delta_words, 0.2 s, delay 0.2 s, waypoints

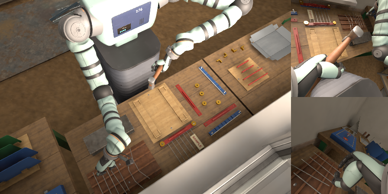R -160 882 70, 10 98 -19, -86 -1 -50, 6, tips 14 26 91, 15 53 92, 5 37 62. L 25 797 545, -91 37 19, -20 -79 57, 0, tips 29 -55 86, 17 -36 54, 5 -33 54. Base. Camera 1001, 0 90 43, 100 0 0

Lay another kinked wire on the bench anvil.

R right 90 down 10 away 10 tipnear 1 cw 1 tipright 1 open 1t500499500i500500500m500500500 L tipaway 0t499496498i500495492m500500499 B500501500
